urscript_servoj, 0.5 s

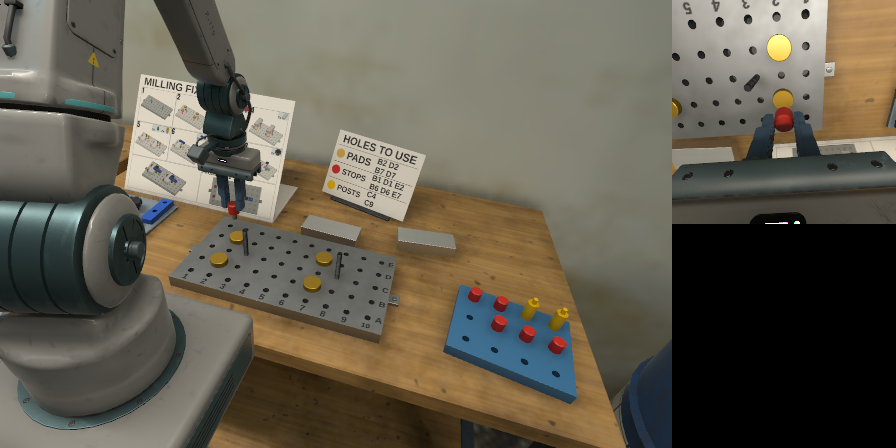R joints -17 27 -11 127 11 27 -3, 449 49 126, 1 0 -100, 0 100 0, 22. Torso joints 592. Base. Camera -131 -283 552, 80 15 -58, 25 -96 9
servoj([-0.2971, 0.4662, -0.1988, 2.2234, 0.1956, 0.4626, -0.0595])
rq_move(205)
set_torso([0.592])
set_base([0.000, 0.000, 0.0000])

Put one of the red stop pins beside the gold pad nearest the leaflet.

servoj([-0.3521, 0.6081, -0.1534, 2.1903, 0.2722, 0.3538, -0.0244])
rq_move(228)
set_base([0.000, 0.000, 0.0003])
